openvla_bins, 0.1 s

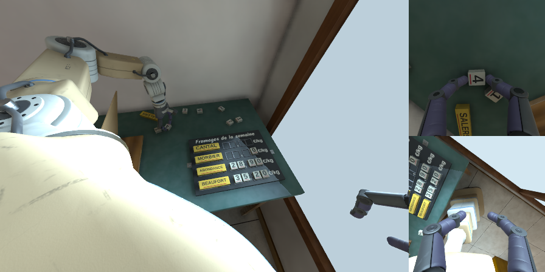R 317 166 248, 0 61 79, 64 61 -47, 40, tips 0 -29 146, 0 28 147. L -203 -57 740, 0 61 80, -35 75 -57, 32, tips 0 24 146, 0 -25 146. Base. Head 40 52. Camera 1433, 0 -61 -79

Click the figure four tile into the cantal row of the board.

128 128 128 128 128 128 81 128 128 128 128 128 128 128 128 128 128 128 128 30 128 126 128 128 130 128 128 128 128 128 128
